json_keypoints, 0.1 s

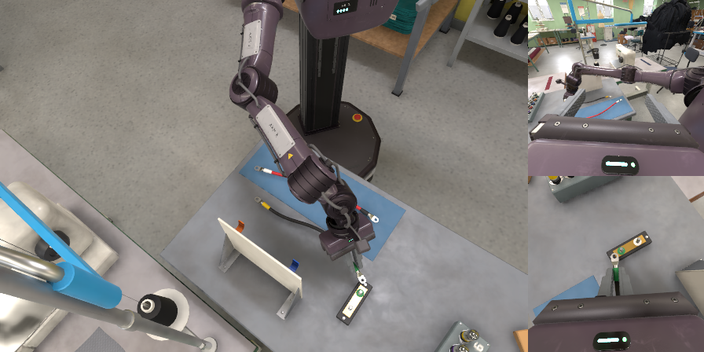R 752 -203 66, 47 12 -87, 24 -97 0, 10. L 319 9 425, 28 -91 -29, -96 -26 -11, 110. Base. Camera 947 -381 965, -47 3 -88, 23 97 -9
{"right": {"points": [694.9, -217.5, 170.5, 748.4, -188.9, 65.9, 755.4, -217.7, 65.8]}, "left": {"points": [285.1, 118.9, 459.8, 256.9, -7.8, 417.7, 381.5, 26.4, 432.1]}, "base": [0.0, 0.0, 0.000]}

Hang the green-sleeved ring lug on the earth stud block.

{"right": {"points": [695.0, -217.3, 170.6, 749.5, -193.3, 65.9, 754.3, -212.9, 65.8]}, "left": {"points": [285.4, 119.0, 459.7, 257.2, -7.7, 417.6, 381.8, 26.5, 432.0]}}
